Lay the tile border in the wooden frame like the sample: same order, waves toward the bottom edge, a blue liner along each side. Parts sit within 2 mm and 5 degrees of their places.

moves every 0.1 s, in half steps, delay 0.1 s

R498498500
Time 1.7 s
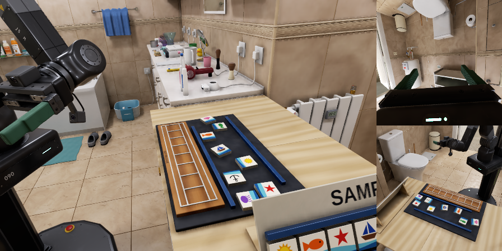C527 R427534316468521407595500467110e403444384

B505500500
B517501500
R502502500 B532503500
B545504500
B553505500
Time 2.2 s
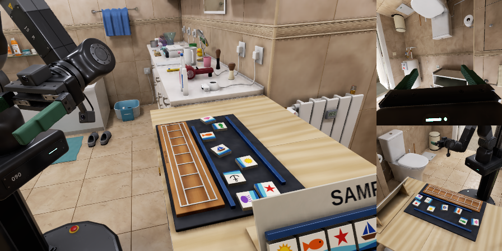C527 R436534314468521407595500468110e409444383

B555505500
B550504500
B540503500
B526502500
hold
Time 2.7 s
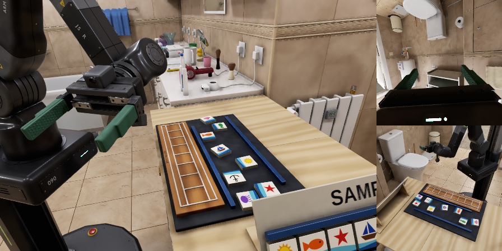C527 R462534309468521408595501467110e436444377

hold
R496498499502500500460 B500500500
R509504495508506501460
R521510493516512500460
R527514494524516499500
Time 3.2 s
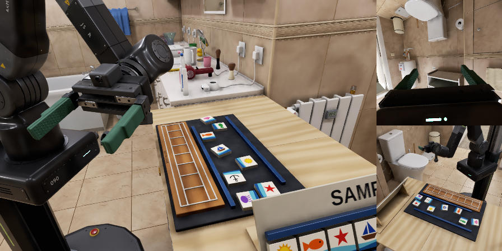C527 R464535308465524409593502465107e439444377

R535516495533518496460
R545520498539516495500
R554520503543512492500
R561518510544506490500
R569516513544502486500
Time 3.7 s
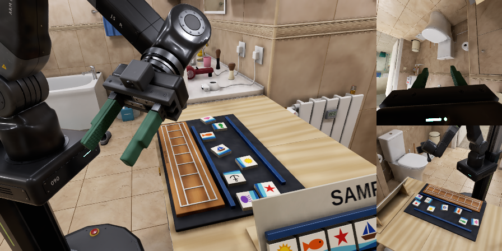C527 R476540307455554429588513455056e441446375

R578512518545498484500
R586506521543492479500
R594500525543488477500
R599494527542484473500
R607486530540478471500
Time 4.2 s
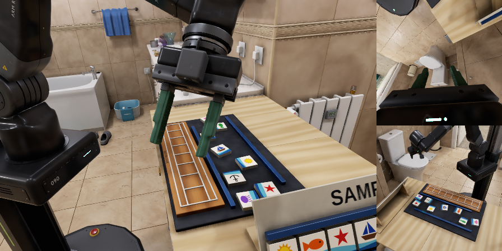C527 R500542313471585455593514466056e444448374

R611474533537476467500
R614462535535472464500
R614456535531470464500
R593458528522474469500
R562466520515482478500
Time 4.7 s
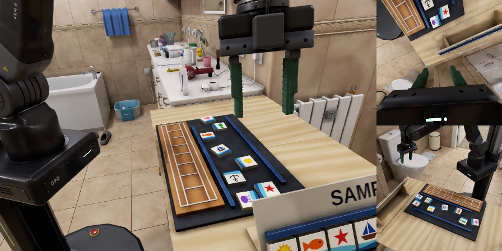C527 R531534322507598482599491492056e447449372

R529480512508492487500
R507492505
hold
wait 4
R496498501
hold
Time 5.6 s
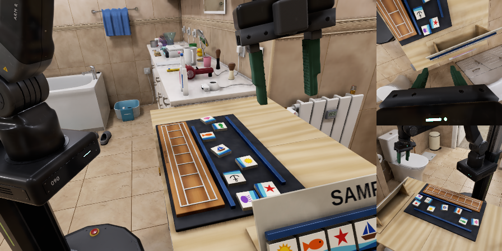C527 R537530324516598488599484497056e447450372

hold
hold
R490494529504510497500
R479490564509524491500
R467486597512538487500
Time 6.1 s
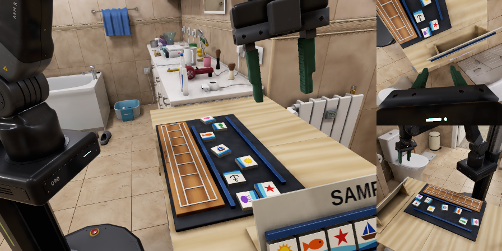C527 R536530328517598489598482491056e446449373

R454486615516546486500
R446488620520550487500
R438492617524552489500
R429498612525552491500
R422500605525550491500
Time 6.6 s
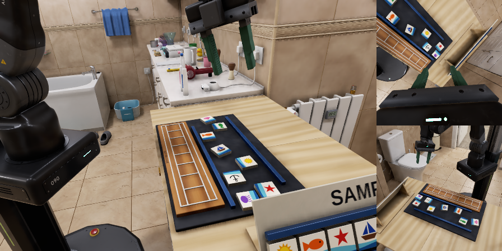C527 R522527359525597496581477446056e427438385

R414504598525550493500
R411508591527552495500
R406512584529552496500
R405516574529550498500
R420514554524540499500
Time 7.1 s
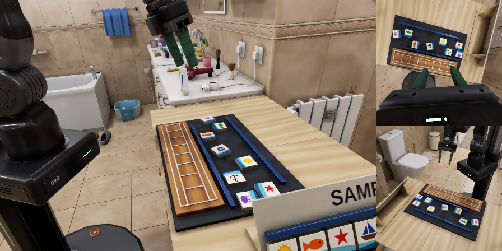C527 R498530384532595506544490411056e401431390

R445510535516528500500
R472506516510514501500
hold
hold
hold
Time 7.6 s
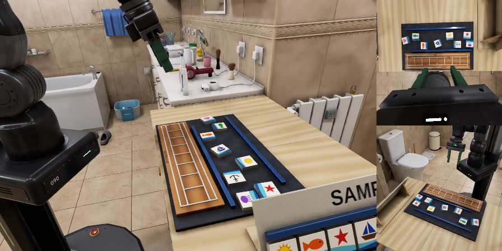C527 R488532390533594510528500404056e389430390

R500500500
hold
R502500500
hold
hold
hold
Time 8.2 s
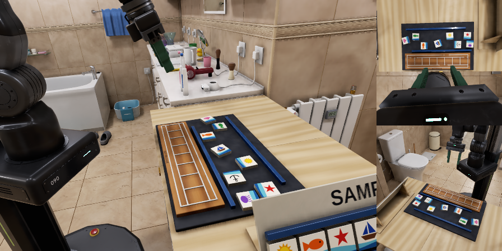C527 R489532390533594510528500404056e389430390

R528490502503500494500
R562480502506500487500
R593470500507500481500
R613462499509500475500
R622456494510502473500
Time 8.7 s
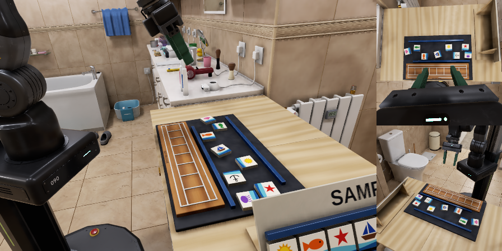C527 R504527391543589514528501404056e396431390

R621456488508502473500
R617454483506504471500
R612456479506504471500
R587464479503504476500
R561474484502502484500
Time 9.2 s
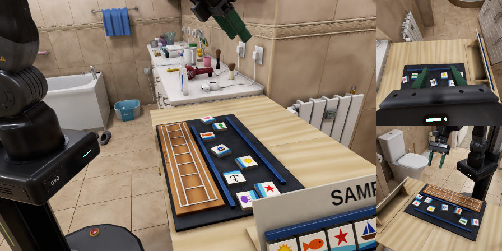C527 R535516387563575518526501403056e413433390

R529484492
R506494497501500496500
hold
hold
hold
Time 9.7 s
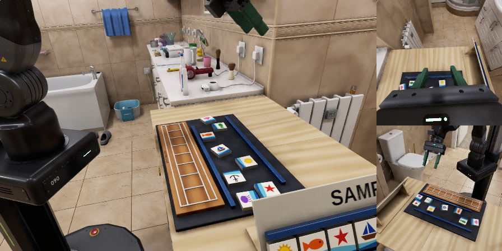C527 R541513385567572518526500403056e417434390

R498498500
hold
R496496499
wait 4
R498504500
R498510500e500512500
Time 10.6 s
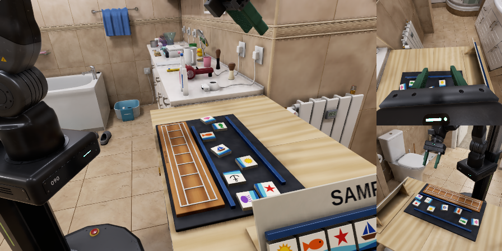C527 R541513385567572518526500403056e417434390

R498518500e498522500
R498526500e498530500
R498532500e500536500
R498542500e500540500
R498548500e502542500
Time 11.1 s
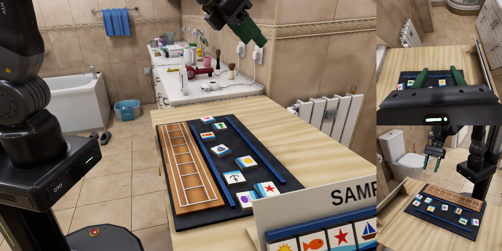C527 R541520385567572518526500403056e417440390

R498550500e504542501
R498544500e502542500
R498540500e500542500
R498538500e498542500
R498542500e500542500
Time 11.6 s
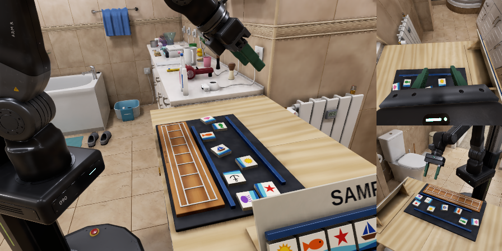C527 R541533385567572518526500403056e418452390

R498540500e500542500
R498542500e500542500
R498538500e498542500
R498540500e500542500
R498540500e498542500
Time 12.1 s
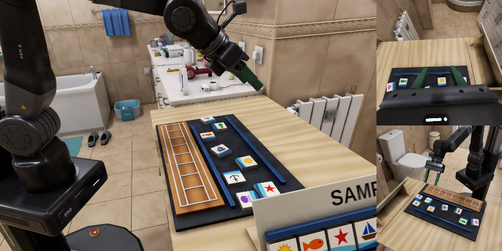C527 R541545385567572518526500403056e418463390

R498542500e500542500
R498540500e500542500
R498542500e500542500
R498540500e498542500
R498540500e500542500
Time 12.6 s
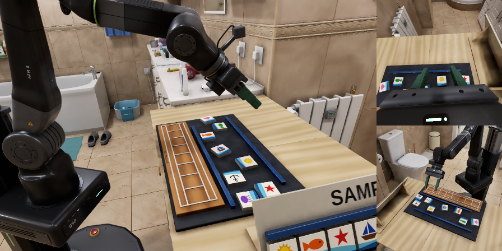C527 R541556385567572518526500403056e418475390

R498538500e498540500
R498540500e500540500
R498540500e500540500
R498538500e498540500
R498540500e500542500
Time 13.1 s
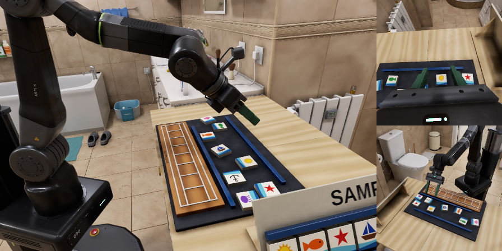C527 R541567385567572518526500403056e418486390

R498540500e498542500
R498540500e500542500
R498540500e500542500
R498540500e500542500
R498540500e500542500
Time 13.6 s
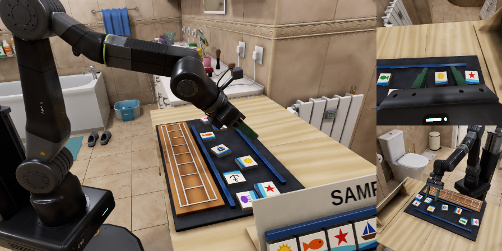C527 R541579385567572518526500403056e418498390

R498538500e500542500
R498534500e498542500
R498526500e496538501
R498518500e496528499
R498510500e500514500
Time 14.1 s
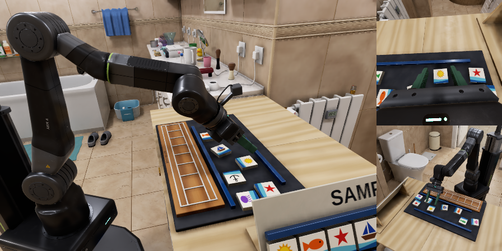C527 R541588385567572518526500403056e417509390

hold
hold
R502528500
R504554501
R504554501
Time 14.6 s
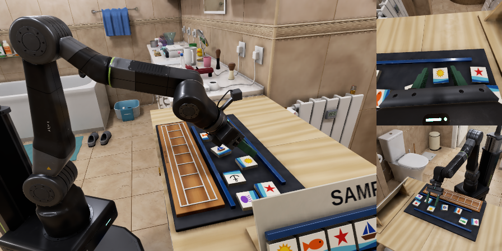C527 R541593385567572518526500403056e418511390

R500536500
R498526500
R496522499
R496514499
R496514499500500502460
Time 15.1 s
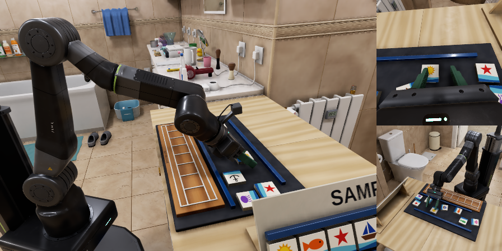C527 R542600385568571518526500403056e422512389

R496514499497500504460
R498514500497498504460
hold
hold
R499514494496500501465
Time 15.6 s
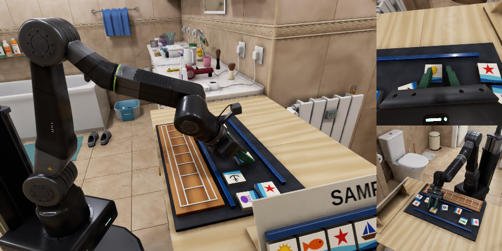C527 R542600386568571520526502404025e422512389

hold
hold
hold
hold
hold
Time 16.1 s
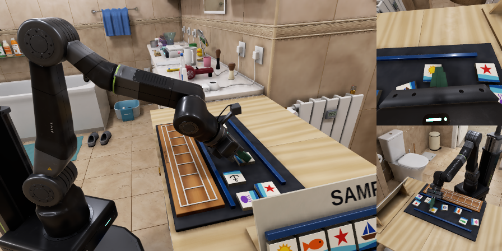C527 R541600385569570519526501404000e422512389

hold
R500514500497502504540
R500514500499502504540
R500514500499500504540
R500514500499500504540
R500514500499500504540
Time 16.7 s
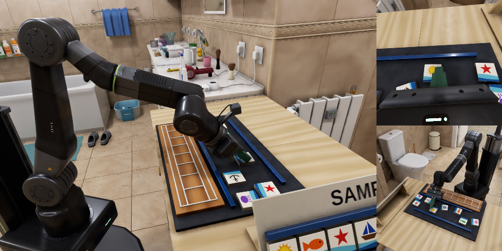C527 R541600385568571518526500403000e422512389

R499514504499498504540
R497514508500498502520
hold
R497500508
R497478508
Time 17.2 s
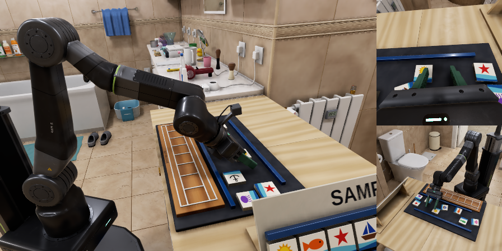C527 R542600384569570518525500403054e422512389

R499452506
R498436500
R498450498
R498476498
R500494500
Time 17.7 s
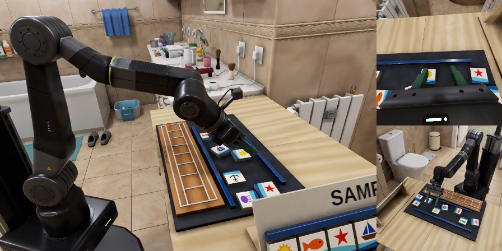C527 R541589385568571518526500403056e418511390

hold
hold
R495500522500506500500
R490502543500510500500
R489500549500510500500
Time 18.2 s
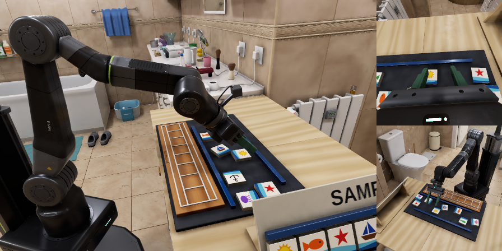C527 R541589388568572516523500403056e417510390

R491498541500510500500
R495498524
R497500508
hold
hold
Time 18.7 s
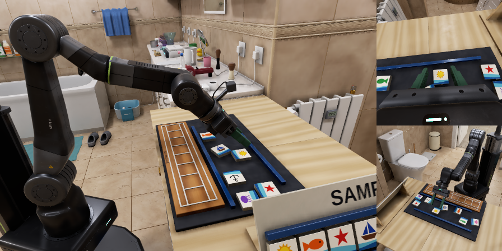C527 R540589395569572512518500402056e415510393

hold
hold
hold
R498500498
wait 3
R500526500
R500552500
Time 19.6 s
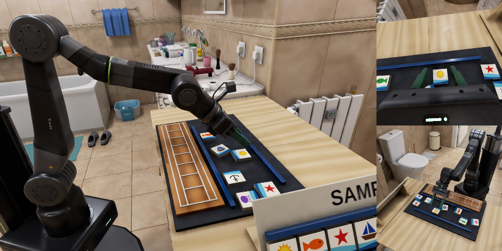C527 R540590395569572512518500402056e415510393

R500550500
R498534498
R498526498
R498520500
R498512500
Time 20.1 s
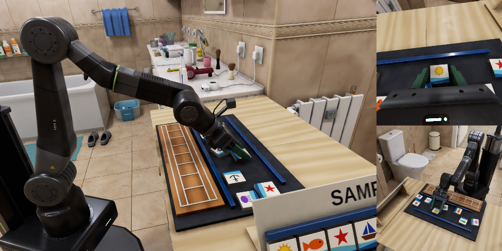C527 R540601395569572512518500402056e420511394

hold
R498498500
R498498500500500500460
R498498500500500500460
R498498500500500500460
R498498500500500500460
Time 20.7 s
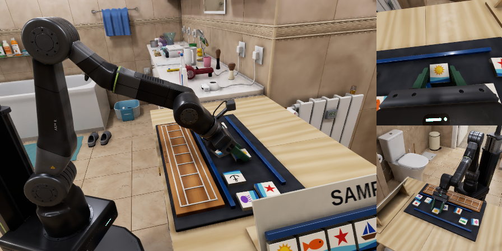C527 R540602395569572512518500402048e421512394

R498498500500500500490
R498498500500500500490
R498498500500500500490
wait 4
R498476500
R496452503
R477444519
R455446536
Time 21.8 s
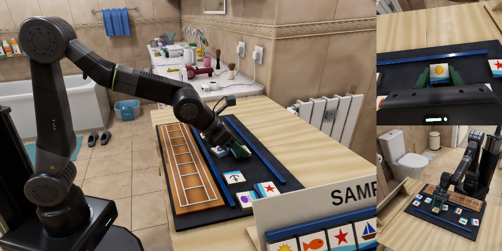C527 R540597395568572512518500402047e418511393

R432452556
R418460568500498500500
R414474573
R413484575502498500500
R413494575502498500500
